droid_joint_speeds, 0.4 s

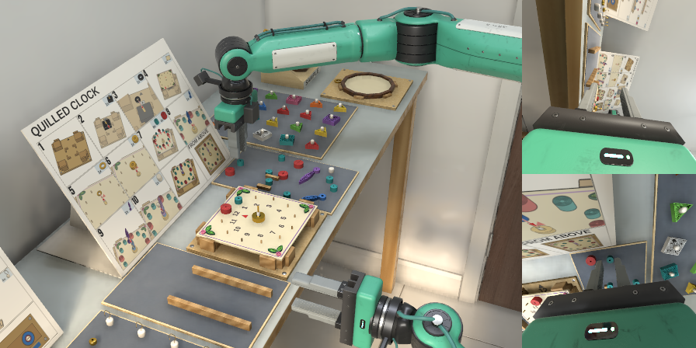R joints 85 21 -88 56 86 -87 35, 768 -179 46, 0 1 -100, -1 -100 -1, 22. L joints -10 33 -36 137 -56 -52 158, 476 188 59, 100 1 1, -1 0 100, 44. Torso joints 545. Base. Camera 207 874 768, 36 -75 -55, -91 -42 -3

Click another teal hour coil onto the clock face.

[-0.02, -0.01, 0.00, -0.02, -0.01, 0.01, -0.01, 0.80, 0.00, 0.00, 0.00, 0.00, 0.00, 0.00, 0.00, 0.60, 0.000, 0.000, 0.000, 0.000]
